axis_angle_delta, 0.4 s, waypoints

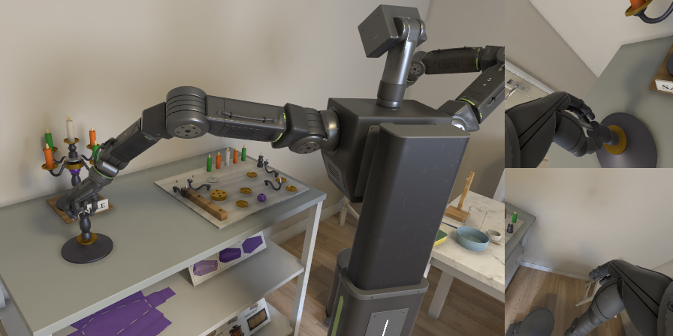R 482 -300 1184, 0 0 -100, 100 0 0, 81, tips 13 -10 103, 18 89 104, 3 90 105, -11 90 102, -24 88 86. L 198 777 939, 0 -1 -100, 19 -98 1, 28, tips 13 -19 104, 20 -60 106, 5 -60 105, -8 -33 53, -18 -33 48. Base. Camera -803 594 1543, 87 -25 -42, -24 -97 9

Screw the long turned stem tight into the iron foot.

right position: 0.1 0.0 0.0; rotation: 0.90 0.44 0.02 0.1
left position: -0.1 -0.1 0.1; rotation: 0.02 0.02 1.00 31.8; gripper: 1.9; thumb: 0.0 0.0 0.0; index: 0.0 1.0 0.0; middle: 0.0 0.9 0.0; ring: 0.0 -0.1 0.2; little: 0.0 0.0 0.2
base: 0.0 0.0 0.0
